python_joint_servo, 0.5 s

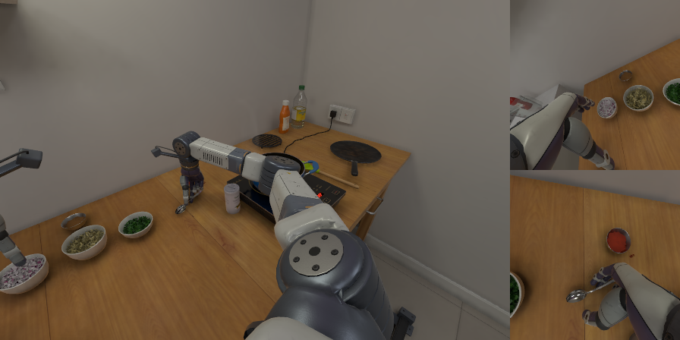R joints 60 59 -52 67 72 -89 58, 576 -481 831, -25 50 -83, 51 -66 -55, 48, tips 15 15 124, 24 78 126, 6 78 125, -10 40 66, -22 40 59. L joints 84 0 -65 77 43 -99 63, 619 -83 1012, 0 0 -100, -100 0 0, 96, tips 15 12 123, 21 -106 124, 4 -106 125, -13 -107 122, -28 -104 102. Torso joints 610. Base. Head -63 33. Camera 90 -79 1342, 38 -75 -55, -89 -46 0
right.servo_j([1.052, 1.033, -0.908, 1.164, 1.254, -1.546, 1.008])
right.gripper.move(0.048)
right.move_thumb(0.015, 0.015, 0.124)
right.move_index(0.024, 0.078, 0.126)
right.move_middle(0.006, 0.078, 0.125)
right.move_ring(-0.010, 0.040, 0.066)
right.move_little(-0.022, 0.040, 0.059)
left.servo_j([1.474, 0.006, -1.133, 1.343, 0.744, -1.720, 1.100])
left.gripper.move(0.096)
left.move_thumb(0.015, 0.012, 0.123)
left.move_index(0.021, -0.106, 0.124)
left.move_middle(0.004, -0.106, 0.125)
left.move_ring(-0.013, -0.107, 0.122)
left.move_little(-0.028, -0.104, 0.102)
torso.move(0.610)
base.move(0.000, 0.000, 0.000)
head.move(-1.098, 0.577)

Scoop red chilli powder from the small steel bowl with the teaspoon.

right.servo_j([1.093, 0.970, -0.915, 1.064, 1.225, -1.547, 0.968])
right.gripper.move(0.047)
right.move_thumb(0.015, 0.016, 0.124)
right.move_index(0.024, 0.077, 0.126)
right.move_middle(0.005, 0.078, 0.125)
right.move_little(-0.021, 0.039, 0.059)
left.servo_j([1.474, 0.006, -1.133, 1.342, 0.744, -1.719, 1.099])
